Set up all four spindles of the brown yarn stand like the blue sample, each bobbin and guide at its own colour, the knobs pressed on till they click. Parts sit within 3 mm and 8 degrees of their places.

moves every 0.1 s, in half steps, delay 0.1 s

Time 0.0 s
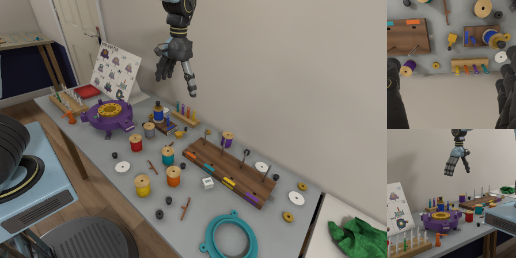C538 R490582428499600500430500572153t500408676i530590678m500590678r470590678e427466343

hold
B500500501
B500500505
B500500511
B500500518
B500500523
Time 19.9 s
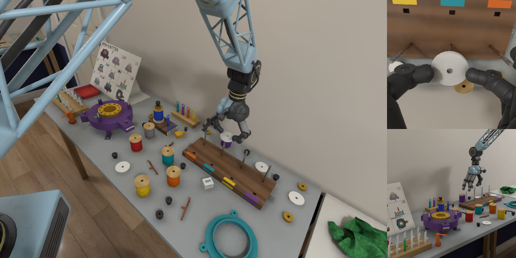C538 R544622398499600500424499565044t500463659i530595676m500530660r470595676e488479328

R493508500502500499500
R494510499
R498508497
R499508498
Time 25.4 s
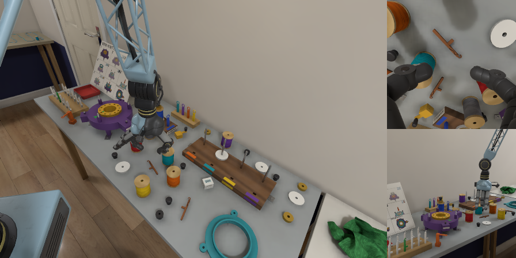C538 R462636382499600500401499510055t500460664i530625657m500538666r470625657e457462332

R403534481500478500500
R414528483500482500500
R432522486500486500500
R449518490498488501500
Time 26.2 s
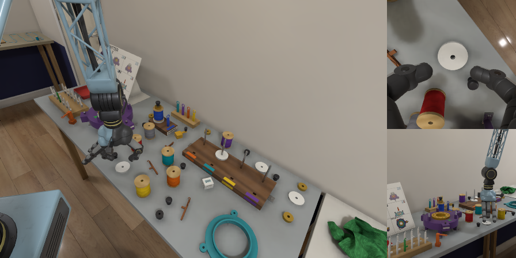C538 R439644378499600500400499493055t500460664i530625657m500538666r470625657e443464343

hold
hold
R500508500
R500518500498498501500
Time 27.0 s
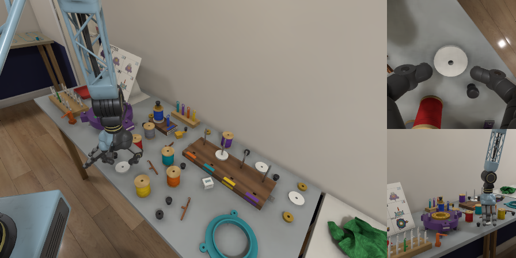C538 R438652378499600499400499492055t500460664i530625657m500538666r470625657e443470351

R500524500
R500514500
R500506500
hold
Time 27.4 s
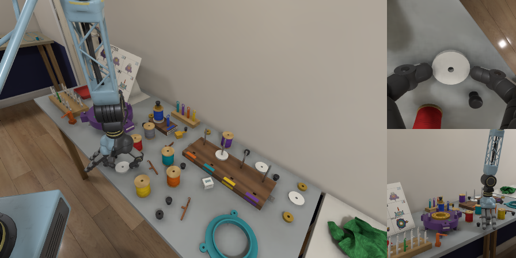C538 R438656378499600499400499493055t500460663i530625657m500538666r470625657e442472354

Rt500499500
hold
Rt500501497m500499497
R500502500t500505495m500495495
Rm500495495
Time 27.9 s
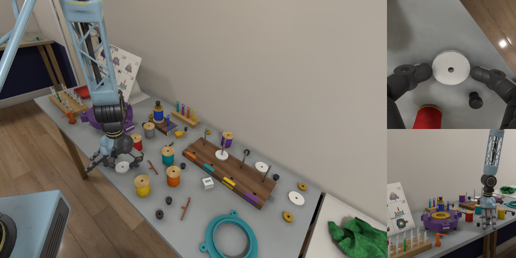C538 R438656377499600499400499492053t500461662i530625657m500537664r470625657e441473355

R500502500m500495497
Rm500496499
Rm500499499
Rt500498504i500498501m500496499r500499501
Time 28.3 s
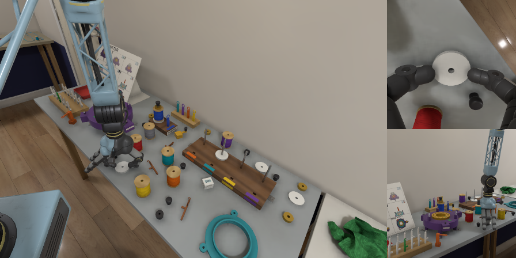C538 R438656378499600499400499492046t500464658i530625657m500533661r470625657e442473355

R500498500t500501503i500494505m500493498r500496504
Rt500502502i500493506r500491508
R500498500t500504498i500492506r500491507
R500498500i500492506r500492506
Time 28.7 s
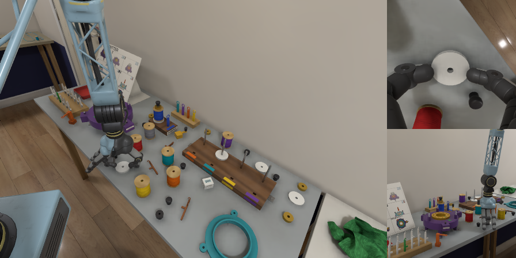C538 R438656378499600499400499492046t500463661i530619661m500531660r470619662e442472354

Rt500505497i500492506m500494498r500492506
Ri500492505r500492505
R500498500i500492505r500492505
Ri500492505r500494504
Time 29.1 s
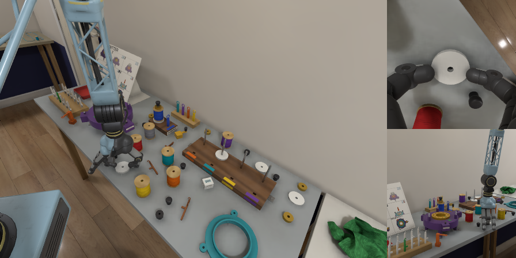C538 R438656378499600499400499492044t500464660i530609669m500531660r470609669e442472354

Ri500492505r500493504
Ri500492505
R500498500t500505498i500494503m500493498r500496502
R500488500t500507496m500489496r500496502
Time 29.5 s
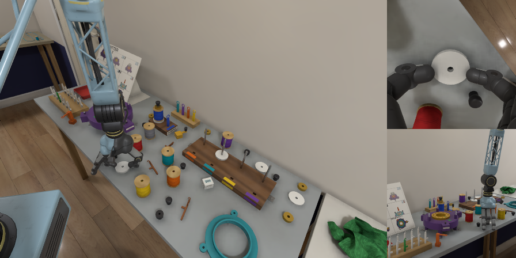C538 R438655378498600499400498492044t500464659i530600674m500531660r470604672e442472354

R502474499t500508497i500498501m500488496r500496502
R512448500500506500500i500497501r500496502
R529428498500516500500t500508497r500496502
R562422501500530500500r500496502e533450413
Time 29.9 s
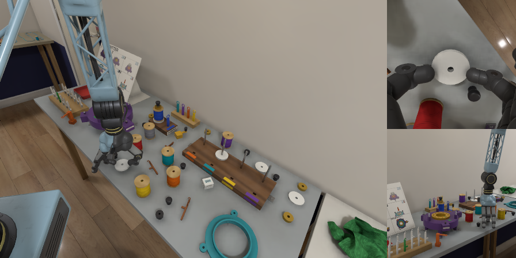C538 R440648378499600499400499495044t500464659i530596676m500531661r470600674e445465344

R590432500500542500500
R611448503500552500500
R621462504500558500500
R623470503498560501500
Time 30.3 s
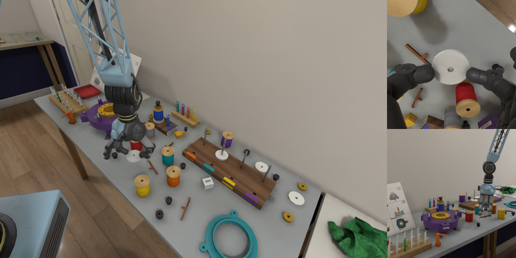C538 R458635378499600500403499526044t500464659i530595676m500531661r470597676e453459330

R623472503500560500500
R623472503500558500500
R621472504500558500500
R622474506499558498500
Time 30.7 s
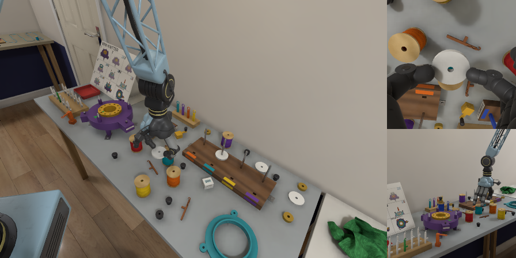C538 R480630379498600500419498559044t500464659i530595676m500531661r470597676e459459325

R624472505501560497500
R623472503501558497500
R623472503502558499500
R621472504500558500500
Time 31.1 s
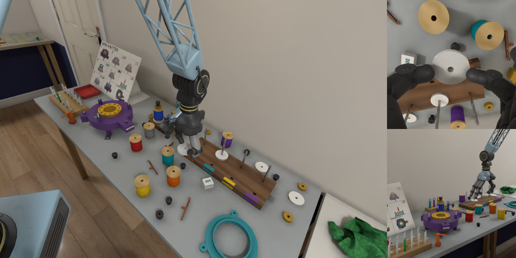C538 R508624379499600501455499589044t500464659i530595676m500531661r470597676e467462323

R622472506499558498500
R621472504499558498500
R623472503501560497500
R623472503502558499500
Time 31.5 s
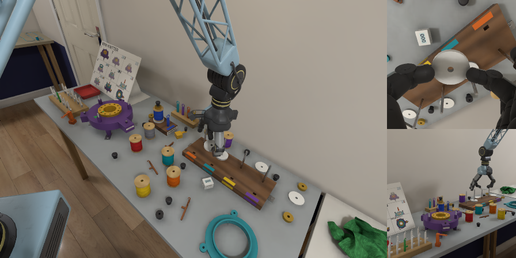C538 R530619380499600501490499599044t500464659i530595676m500531661r470597676e471465325

R618476503502556499500
R606490504499552498500
R589506503499544498500
R560526502501530497500
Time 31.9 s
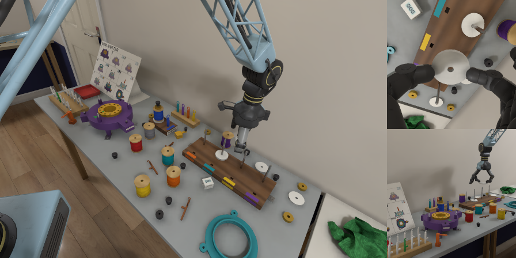C538 R556615381500600501534500594044t500464659i530595676m500531661r470597676e480475331

R536538501501516497500
R514536500
R504524502
R499512498502500499500
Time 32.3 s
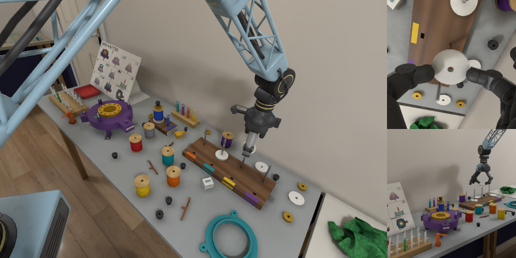C538 R563621381500600501544499590044t500464659i530595676m500531661r470597676e484479333

hold
hold
hold
R498500501498500501500
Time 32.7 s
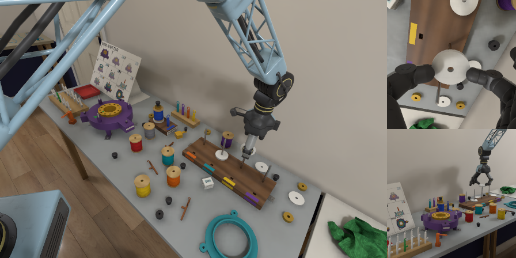C538 R563622381501600501544499590044t500464659i530595676m500531661r470597676e485480333

R498504501497500502500
R498508501
R500510500
R499508498
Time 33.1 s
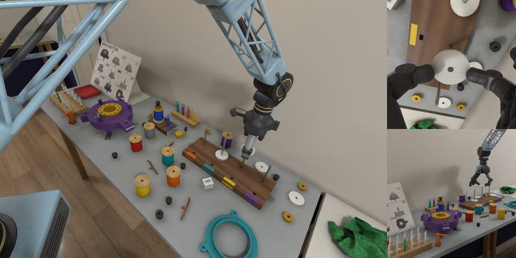C538 R563623381500600500544500590044t500464659i530595676m500531661r470597676e485481334

R500508500
R500508500
R500508500
R500506500
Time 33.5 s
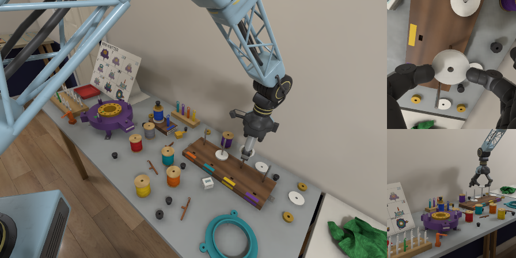C538 R563625381500600500544500590044t500464659i530595676m500531661r470597676e486482335

hold
hold
R499500498
hold
R500506500
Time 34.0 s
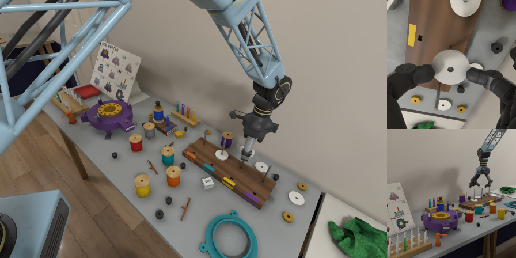C538 R563626381500600500544500590044t500464659i530595676m500531661r470597676e486482335

R500514500
R500532500499500503500t500508496m500489497r500499500
R500554500
R500570500
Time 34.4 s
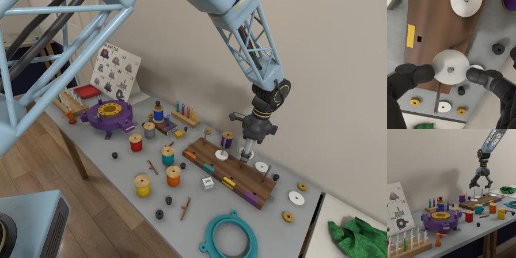C538 R563629381499600500544501590044t500464659i530595676m500531661r470596676e487484336

R497576499
R498566501
R500556500
R500542500
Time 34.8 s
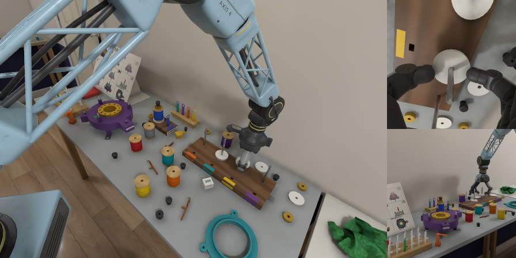C538 R563643381498600499544501590044t500465658i530595676m500532662r470595676e492492339

R500526500502500499500
R498512501
R498504501
hold
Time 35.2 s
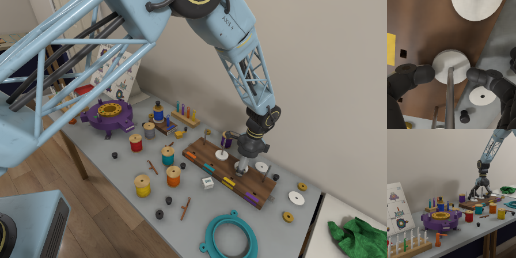C538 R563649381499600500544501590044t500464658i530595676m500532662r470595676e495495340

hold
R500500500t500504499m500494498
R500498500t500501500m500499500
R500496500t500499501m500501500
hold
R500496500t500499502m500502500
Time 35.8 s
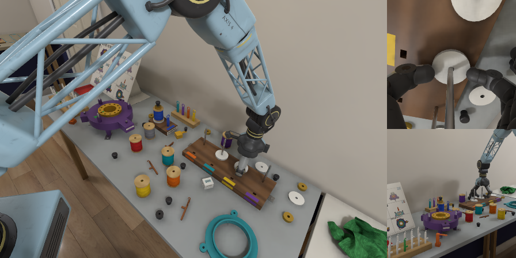C538 R563649381499600500544500590045t500464659i530595676m500532662r470595676e495495340

R500496500t500495507i500512494m500506503r500512494
R500496500t500495507i500517491m500506504r500519489
R499494498t500496504i500517490r500519488
R499486498t500499500i500516489r500516489
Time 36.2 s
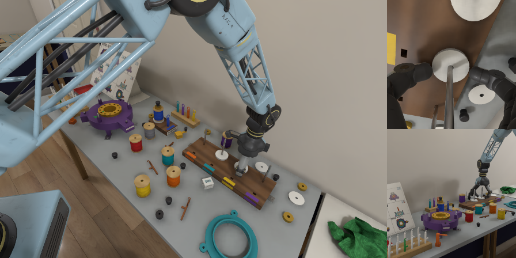C538 R563648381499600500544500590056t500459665i530609669m500538665r470611667e494495340

R501474497500502500500t500502497i500514489r500512491
R506450494500506500500t500502497r500509493
R512430485500510500500t500501498i500506495
R528416470500524500500
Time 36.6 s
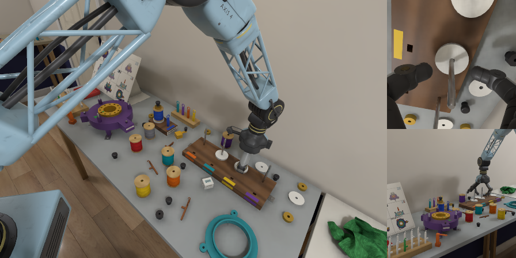C538 R564641380499600500546500589055t500460664i530622659m500538666r470623659e493492339

R544418453498538501500t500499500i500502499
R564434441498550501500r500501499
R577454435500556500500
R587476436500558500500
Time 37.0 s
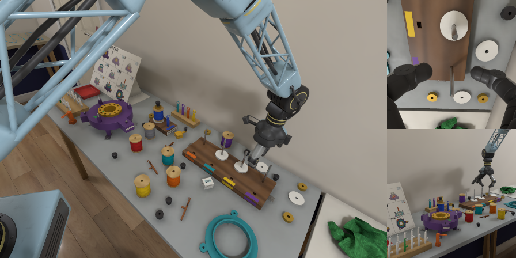C538 R576625369499600500573501569055t500460663i530625657m500538666r470624657e491485333

R596490442500558500500
R603502449497556499500
R607514456499554498500
R602532464499550498500
